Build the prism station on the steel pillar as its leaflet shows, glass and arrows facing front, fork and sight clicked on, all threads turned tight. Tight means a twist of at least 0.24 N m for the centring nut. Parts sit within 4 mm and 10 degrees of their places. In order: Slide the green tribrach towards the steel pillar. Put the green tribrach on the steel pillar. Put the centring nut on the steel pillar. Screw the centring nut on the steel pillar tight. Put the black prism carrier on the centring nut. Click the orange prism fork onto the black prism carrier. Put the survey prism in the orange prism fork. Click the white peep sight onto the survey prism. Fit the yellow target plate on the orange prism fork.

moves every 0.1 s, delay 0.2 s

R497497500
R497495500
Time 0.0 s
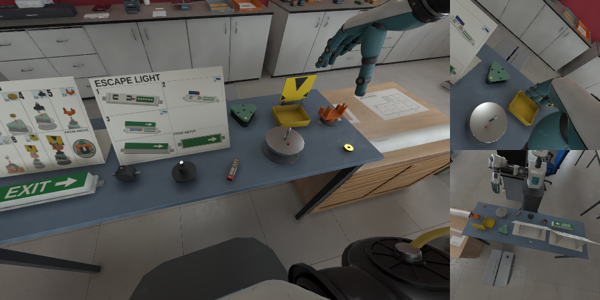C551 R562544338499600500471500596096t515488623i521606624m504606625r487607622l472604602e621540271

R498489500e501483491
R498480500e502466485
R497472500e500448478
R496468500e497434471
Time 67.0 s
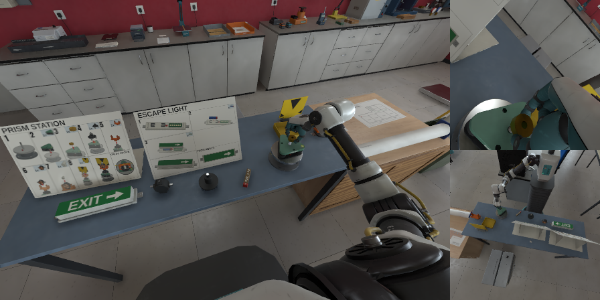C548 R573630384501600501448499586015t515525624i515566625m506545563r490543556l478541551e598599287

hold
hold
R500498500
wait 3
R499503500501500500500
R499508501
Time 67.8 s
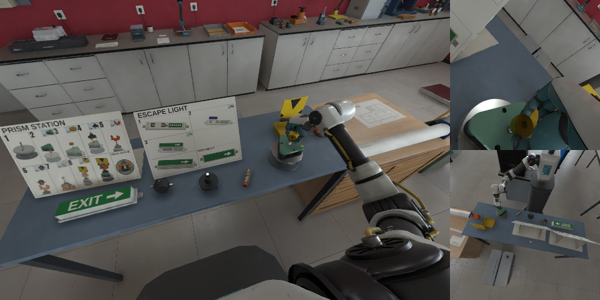C548 R574630385501600501448499586015t515525624i515566625m506545563r490543556l478541551e598599287

R499509500
R499507500
R499506499
R499506499
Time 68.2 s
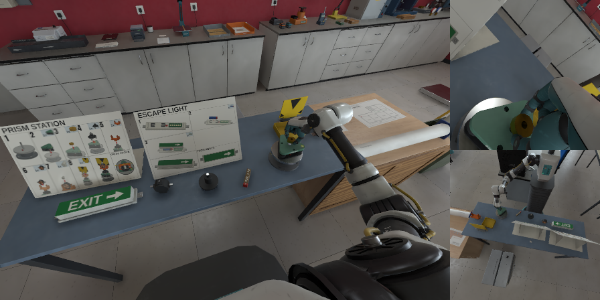C548 R574633385500600502448498586015t515525624i515566625m506545563r490543556l478541551e597601286

R499503499
hold
hold
R499499499t500508499i501490498
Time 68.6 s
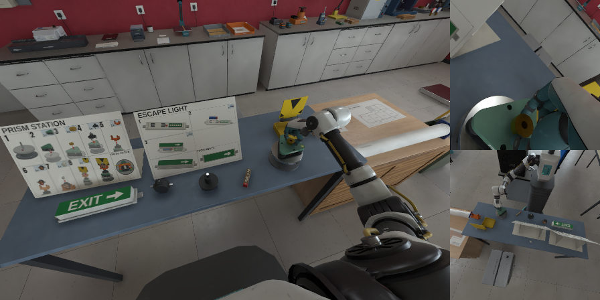C548 R574635385500600502448498586016t514525624i515567626m506545563r490543556l478541551e596602286

Rt500499500i500499500
Rt500498500i500502500
Rt500496500i500504500
Rt500490500i500511500m500499503r500499502l500499501
Rt501492500m500500506r500497503l501497503
Rt501496500m500500506r500498506l500498505
Ri500501499m500500506r500499504
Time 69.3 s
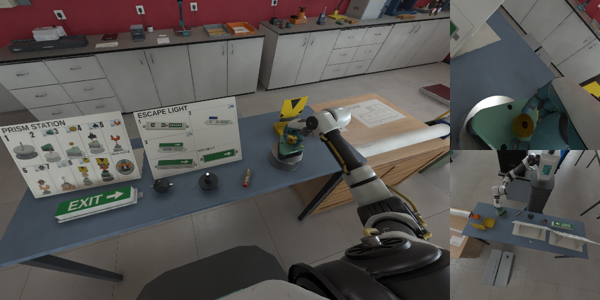C548 R574636385501600502448498586027t514517624i515575626m506544565r490542557l478541551e596602286

Rm500499505l500500502
Rm500500504r500500502l501500502
R501497496
R506496491498500500500m500500501r500500502l501500502
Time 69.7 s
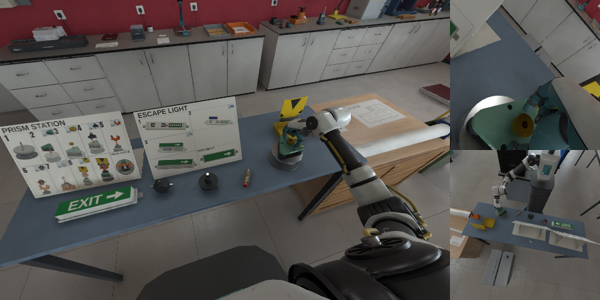C548 R574636385501600502448498586030t515515624i515578625m506543572r490540562l478539556e596602286

R511496490r500500502l500500502
R514497495r500500502
R516498497499500500500r500500502
R516499495i501494500l500500501
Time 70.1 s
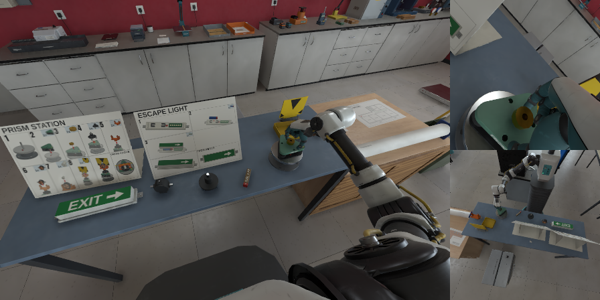C548 R576635383500600501448500586032t515516624i515582625m506543574r490540564l479539558e600599284

R512499490
R507499485i501491500
R500498482i501490500
R492499481i502489500
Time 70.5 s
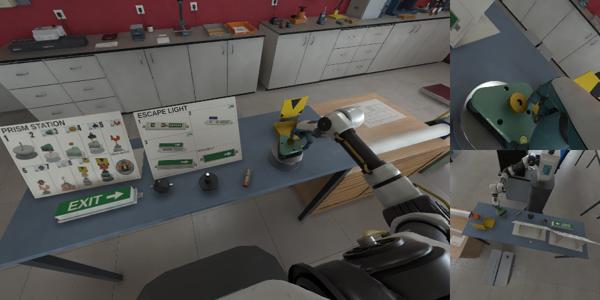C548 R582635381500600500449500586033t515516624i514584625m506543574r490540566l478539560e605594282

R484499484i503491500
R479499489
R480499497i502503501
R483501504i501506501
